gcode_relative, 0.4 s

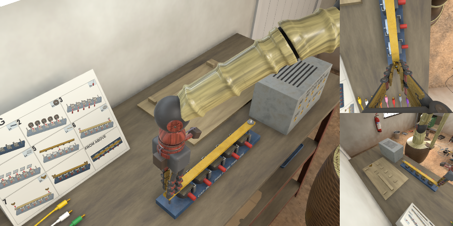R 354 580 951, 2 1 -100, -99 -11 -2, 15. Base. Camera -99 910 1740, 60 -44 -67, -59 -81 0

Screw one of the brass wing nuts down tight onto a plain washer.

G91 G1 X0.0 Y0.0 Z0.0 A0.4 B0.8 C-48.0 S9.3
